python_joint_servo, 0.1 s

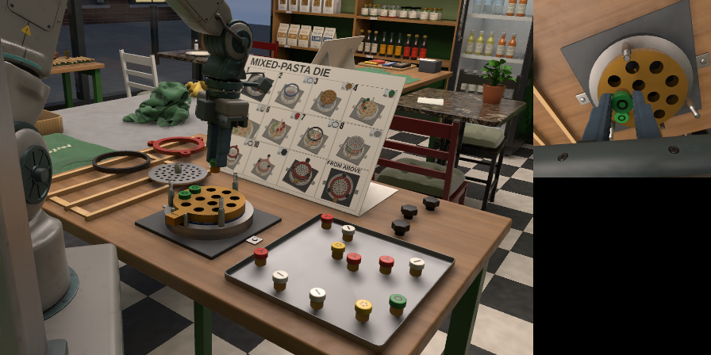R joints 22 28 -31 109 21 54 4, 373 -323 118, -4 10 -99, -93 -35 0, 22. Torso joints 541. Base. Camera -528 -142 437, 89 -28 -36, -29 -96 3
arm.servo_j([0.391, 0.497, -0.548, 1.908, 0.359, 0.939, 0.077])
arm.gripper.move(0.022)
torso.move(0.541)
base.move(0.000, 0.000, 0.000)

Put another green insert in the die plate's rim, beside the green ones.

arm.servo_j([0.396, 0.540, -0.521, 1.914, 0.393, 0.903, 0.071])
arm.gripper.move(0.000)
